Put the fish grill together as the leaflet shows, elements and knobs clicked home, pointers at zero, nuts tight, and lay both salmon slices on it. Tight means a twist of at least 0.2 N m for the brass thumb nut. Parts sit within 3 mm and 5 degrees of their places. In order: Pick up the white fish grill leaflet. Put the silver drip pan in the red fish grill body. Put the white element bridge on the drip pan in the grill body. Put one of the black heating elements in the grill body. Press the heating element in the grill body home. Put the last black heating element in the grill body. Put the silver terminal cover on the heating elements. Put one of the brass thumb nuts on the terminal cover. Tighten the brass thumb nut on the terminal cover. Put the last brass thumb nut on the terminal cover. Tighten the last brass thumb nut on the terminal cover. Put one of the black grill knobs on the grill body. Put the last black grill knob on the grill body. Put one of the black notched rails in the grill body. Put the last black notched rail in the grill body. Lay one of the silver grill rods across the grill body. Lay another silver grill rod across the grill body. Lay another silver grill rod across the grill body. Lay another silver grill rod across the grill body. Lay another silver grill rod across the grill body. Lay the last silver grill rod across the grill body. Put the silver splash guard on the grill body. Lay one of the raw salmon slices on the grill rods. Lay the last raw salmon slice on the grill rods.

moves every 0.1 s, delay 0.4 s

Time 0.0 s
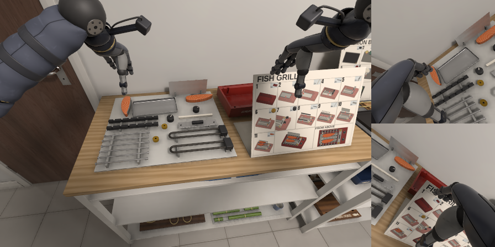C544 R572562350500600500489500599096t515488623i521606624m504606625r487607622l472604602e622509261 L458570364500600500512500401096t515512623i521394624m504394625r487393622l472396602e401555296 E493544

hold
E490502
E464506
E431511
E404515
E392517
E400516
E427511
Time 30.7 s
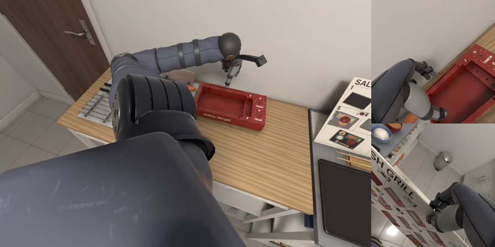C556 R619581169481598509589521460000t515539624i521554624m504550626r487547622l473550609e553507116 L548623386500600500452500412072t515497625i524410625m506410625r490460566l478461560e458586354 E573556

L457520527500498500500
L456519526500497500500
L455518525501497500500
L453516523501497500500
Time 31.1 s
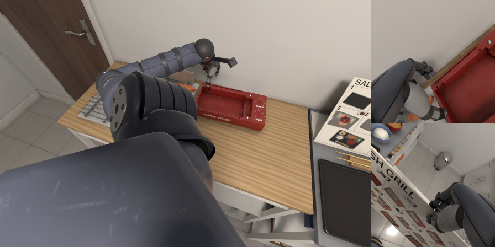C556 R619581169481598509589521460000t515539624i521554624m504550626r487547622l473550609e553507116 L531634399500600500456500410072t515497625i524410625m506410625r490460566l478461560e447593344 E573556

L452515523500497500500e487496489
L451513522e488494492
L451511521500498500500e490495493
L450510520501497500500e493500492
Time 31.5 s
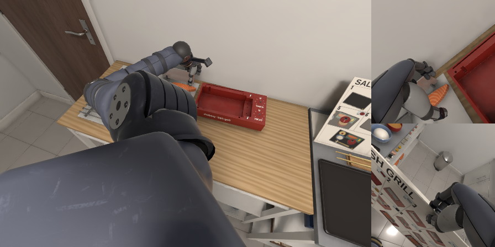C556 R619581169481598509589521460000t515539624i521554624m504550626r487547622l473550609e553507116 L511642410500600500459500409072t515497625i524410625m506410625r490460566l478461560e440595336 E573556

L449509519501497501500e496502493
L449508517500497501500
L448506515500497500500
L447504515500497500500
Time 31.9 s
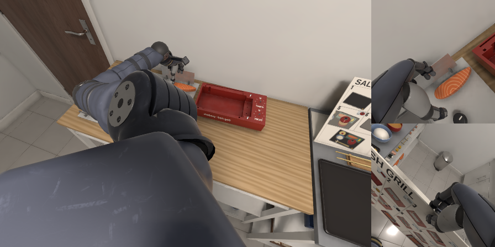C556 R619581169481598509589521460000t515539624i521554624m504550626r487547622l473550609e553507116 L486648421501600500463500407072t515497625i524410625m506410625r490460566l478461560e435593331 E573556

L447503514500497500500
L448504513
L451506512501498501500
L465511508501498501500
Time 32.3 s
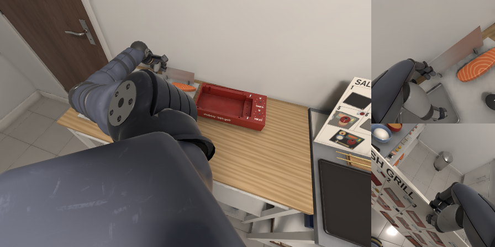C556 R619581169481598509589521460000t515539624i521554624m504550626r487547622l473550609e553507116 L466651427500600500466500406072t515497625i524410625m506410625r490460566l478461560e433593330 E573556

L482517504
Ri499494498r500499499 L494514501
L499505500
L500501500
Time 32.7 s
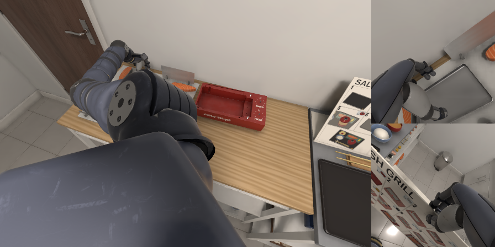C556 R619581169481598509589521460000t515539624i521554624m504550626r487547622l473550609e553507116 L444653433500600500470500405072t515497625i524410625m506410625r490460566l478461560e434591332 E573556

Ri500493498m501494497r501497499
hold
L501508500
L502519500500499500500
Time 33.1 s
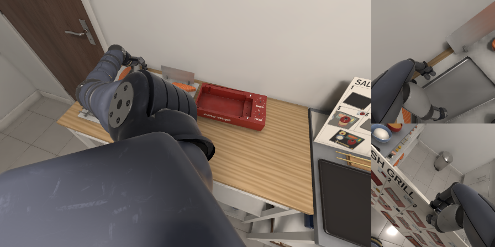C556 R619581169481598509589521460000t515539624i521554625m504550626r487547621l473550609e553507116 L441658433500600500470500405072t515497625i524410625m506410625r490460566l478461560e437593333 E573556

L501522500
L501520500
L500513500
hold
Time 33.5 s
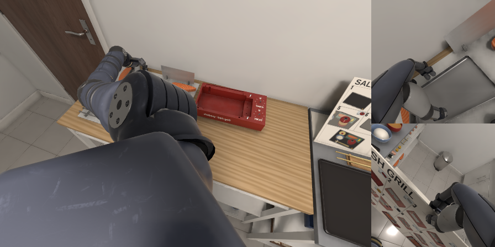C556 R619581169481598509589521460000t515539624i521554625m504550626r488546621l473550609e553507116 L442660433500600500470500405072t515497625i524410625m506410625r490460566l478461560e437594334 E573556

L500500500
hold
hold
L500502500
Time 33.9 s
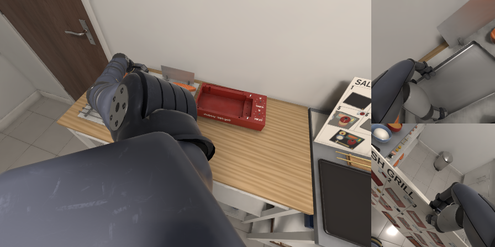C556 R619581169481598508589521460000t515539624i521554625m504550626r488546621l473550609e553507116 L442668433500600500471500404072t515497625i524410625m506410625r490460566l478461560e442597335 E573556

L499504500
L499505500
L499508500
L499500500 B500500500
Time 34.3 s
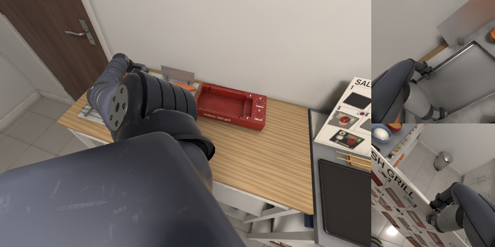C556 R619581169481598509589521460000t515539624i521554625m504550626r488546621l473550609e553507116 L442668433500600500471500404072t515497625i524410625m506410625r490460566l478461560e442597335 E573556

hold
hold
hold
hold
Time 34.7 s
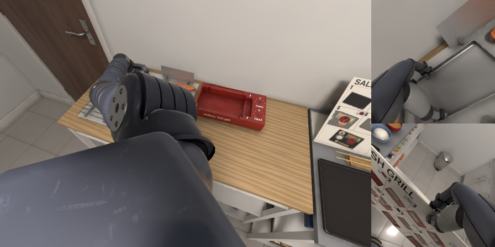C556 R619581169481598509589521460000t515539624i521554625m504550626r488546621l473550609e553507117 L442668434500600500471500404073t515498624i524410625m506410625r490460566l478461560e443597337 E573556

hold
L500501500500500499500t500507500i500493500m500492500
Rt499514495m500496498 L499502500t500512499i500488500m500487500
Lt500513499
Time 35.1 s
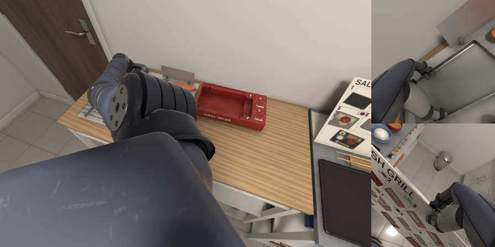C556 R619581169481598509589521460000t515539624i521554625m504550626r488546621l473550609e553507116 L442668433500600500471500404073t515497625i524410625m506410625r490460566l478461560e442597336 E573556

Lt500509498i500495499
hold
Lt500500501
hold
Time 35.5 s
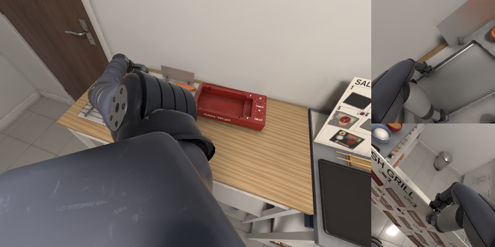C556 R619581169481598509589521460000t515539624i521554625m504550626r488546621l473550609e553507116 L442668433500600500471500404091t515506624i524399626m506400626r490460566l478461560e442597336 E573556

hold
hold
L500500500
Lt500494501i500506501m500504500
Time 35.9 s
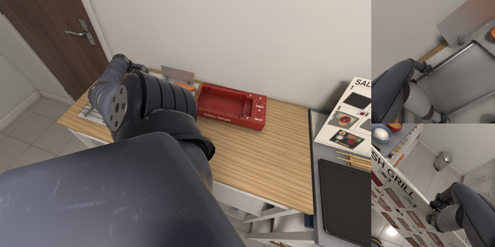C556 R619581169481598509589521460000t515539624i521554625m504550626r488546621l473550609e553507116 L442668433500600500471500404096t515512623i524397625m506397625r490460566l478461560e442597336 E573556

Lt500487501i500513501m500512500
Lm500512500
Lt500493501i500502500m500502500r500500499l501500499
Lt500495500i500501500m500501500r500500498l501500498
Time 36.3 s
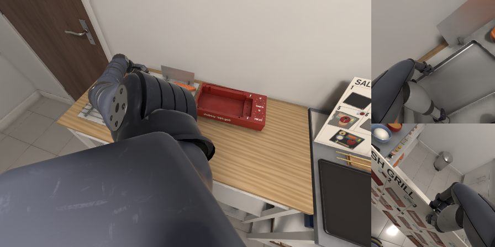C556 R619581169481598509589521460000t515539624i521554625m504550626r488546621l473550609e553507116 L442668433501600500471500404096t515510624i524397625m506397625r490460566l478461560e442597336 E573556

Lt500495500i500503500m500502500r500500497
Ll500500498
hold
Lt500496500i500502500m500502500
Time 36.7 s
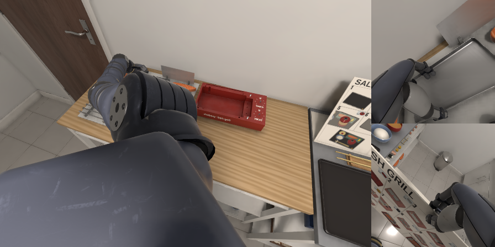C556 R619581169481598509589521460000t515539624i521554625m504550626r488546621l473550609e553507116 L442668433500600500471500404077t515498625i524408626m506406625r490460566l479461559e442597336 E573556

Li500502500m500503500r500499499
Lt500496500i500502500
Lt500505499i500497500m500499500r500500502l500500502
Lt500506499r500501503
